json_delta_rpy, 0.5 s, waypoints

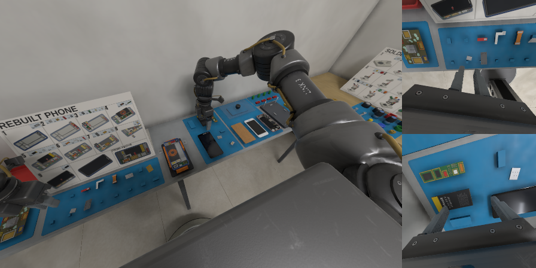R 601 -259 37, 0 0 -100, -100 -3 0, 97. L 401 362 105, 0 0 -100, -24 -97 0, 22. Base. Camera 121 -31 564, 59 -26 -77, -40 -92 0

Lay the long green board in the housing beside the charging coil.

{"right": {"position": {"x": 40.1, "y": -73.3, "z": -9.1}, "rotation": {"roll": -0.2, "pitch": -0.2, "yaw": -0.1}}, "left": {"position": {"x": 0.2, "y": 0.1, "z": -0.3}}}
